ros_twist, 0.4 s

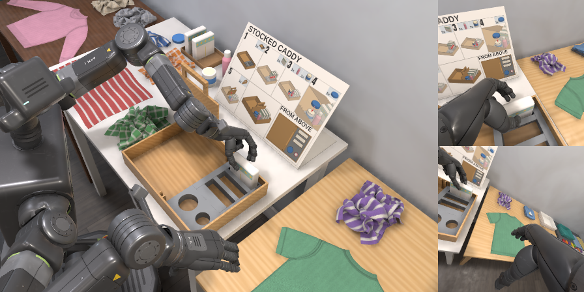R 359 -402 1076, 0 0 -100, 100 0 0, 96, tips 15 -12 123, 21 106 124, 4 106 125, -13 107 122, -28 104 102. L 577 -98 948, 14 -46 -88, -93 -36 5, 40, tips 15 -19 125, 24 -74 125, 7 -74 125, -10 -40 66, -22 -39 59. Base. Camera 281 -717 1805, 22 62 -76, 94 -33 1

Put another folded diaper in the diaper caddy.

right_twist: {linear: {x: 0.000, y: 0.000, z: 0.000}, angular: {x: 0.00, y: 0.00, z: 0.00}}
right_gripper: {position: 0.096}
right_thumb: {thumb_x: 0.000, thumb_y: 0.000, thumb_z: 0.000}
right_index: {index_x: 0.000, index_y: 0.000, index_z: 0.000}
right_middle: {middle_x: 0.000, middle_y: 0.000, middle_z: 0.000}
right_ring: {ring_x: 0.000, ring_y: 0.000, ring_z: 0.000}
right_little: {little_x: 0.000, little_y: 0.000, little_z: 0.000}
left_twist: {linear: {x: -0.011, y: 0.026, z: 0.084}, angular: {x: 0.00, y: 0.00, z: 0.04}}
left_gripper: {position: 0.040}
left_thumb: {thumb_x: 0.000, thumb_y: 0.000, thumb_z: 0.000}
left_index: {index_x: 0.000, index_y: 0.000, index_z: 0.000}
left_middle: {middle_x: 0.000, middle_y: 0.000, middle_z: 0.000}
left_ring: {ring_x: 0.000, ring_y: 0.000, ring_z: 0.000}
left_little: {little_x: 0.000, little_y: 0.000, little_z: 0.000}
cmd_vel: {linear: {x: 0.000, y: 0.000}, angular: {z: 0.000}}
